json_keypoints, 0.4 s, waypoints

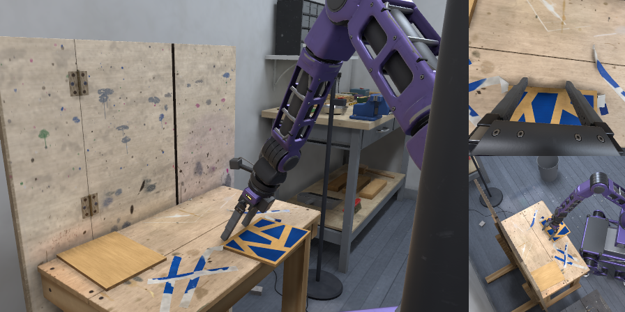R 556 173 16, 34 33 -88, 72 -69 2, 80. Camera -289 321 436, 95 -16 -26, -16 -99 1
{"arm": {"points": [514.8, 133.0, 121.5, 519.9, 207.8, 15.3, 591.9, 138.4, 17.0]}}

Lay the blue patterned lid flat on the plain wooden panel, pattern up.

{"arm": {"points": [507.3, 116.6, 154.4, 521.5, 205.7, 60.8, 581.7, 126.9, 48.3]}}
